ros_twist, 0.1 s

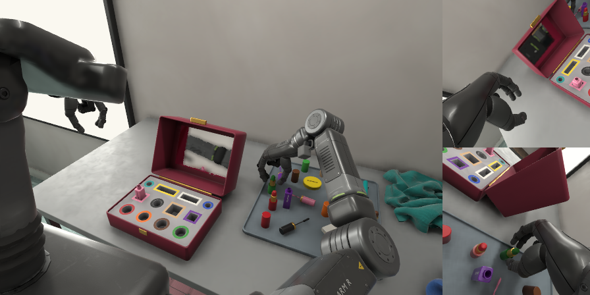R 633 -188 58, 0 0 -100, 16 99 0, 28, tips 15 26 124, 24 69 125, 6 68 125, -10 41 66, -21 39 60. L 482 297 224, 0 0 -100, -90 44 0, 32, tips 15 -23 125, 24 -71 125, 6 -70 125, -10 -40 66, -22 -39 60. Base. Camera -7 -254 559, 80 29 -53, 34 -94 0

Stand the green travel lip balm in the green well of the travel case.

right_twist: {linear: {x: 0.000, y: -0.001, z: -0.009}, angular: {x: 0.00, y: 0.00, z: 0.00}}
right_gripper: {position: 0.028}
right_thumb: {thumb_x: 0.000, thumb_y: 0.000, thumb_z: 0.000}
right_index: {index_x: 0.000, index_y: 0.000, index_z: 0.000}
right_middle: {middle_x: 0.000, middle_y: 0.000, middle_z: 0.000}
right_ring: {ring_x: 0.000, ring_y: 0.000, ring_z: 0.000}
right_little: {little_x: 0.000, little_y: 0.000, little_z: 0.000}
left_twist: {linear: {x: 0.000, y: 0.000, z: 0.000}, angular: {x: 0.00, y: 0.00, z: 0.00}}
left_gripper: {position: 0.032}
left_thumb: {thumb_x: 0.000, thumb_y: 0.000, thumb_z: 0.000}
left_index: {index_x: 0.000, index_y: 0.000, index_z: 0.000}
left_middle: {middle_x: 0.000, middle_y: 0.000, middle_z: 0.000}
left_ring: {ring_x: 0.000, ring_y: 0.000, ring_z: 0.000}
left_little: {little_x: 0.000, little_y: 0.000, little_z: 0.000}
cmd_vel: {linear: {x: 0.000, y: 0.000}, angular: {z: 0.00}}
